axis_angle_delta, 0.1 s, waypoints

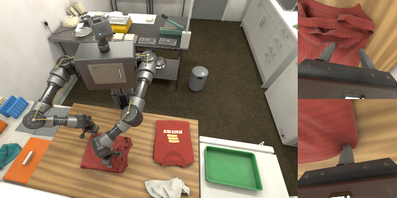R 331 -190 22, 0 0 -100, -20 -98 0, 0. L 551 -25 55, 0 0 -100, 98 -20 0, 70. Base. Camera 864 252 1143, -61 0 -79, 4 100 -3

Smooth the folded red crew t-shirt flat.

right position: 0.0 0.0 -0.2; rotation: 0.85 0.53 -0.02 0.4
left position: 0.3 0.4 0.0
base: 0.0 0.0 0.0
